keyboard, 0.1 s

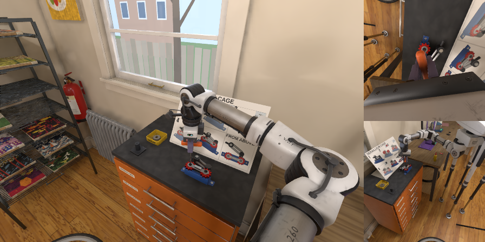R 34 445 492, 0 100 1, 12 -1 99, 15. Base. Head -8 33. Camera 594, 0 55 84, 100 0 0

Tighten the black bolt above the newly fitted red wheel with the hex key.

> d1 w1 q12 x15
